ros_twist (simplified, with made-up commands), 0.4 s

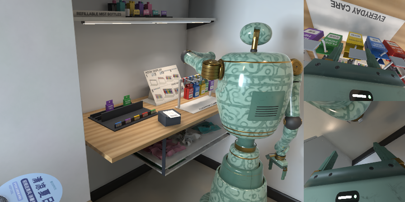R 88 -311 467, 0 0 -100, 98 18 0, 110. L 582 114 1008, 14 12 -98, -62 78 1, 66. Base. Camera -1255 707 1500, 94 -9 -33, -9 -100 1

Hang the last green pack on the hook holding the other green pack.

right_twist: {linear: {x: 0.000, y: 0.000, z: 0.000}, angular: {x: 0.00, y: 0.00, z: 0.00}}
right_gripper: {position: 0.110}
left_twist: {linear: {x: -0.001, y: 0.018, z: 0.195}, angular: {x: 0.01, y: -0.01, z: 0.00}}
left_gripper: {position: 0.066}
cmd_vel: {linear: {x: 0.000, y: 0.000}, angular: {z: 0.000}}
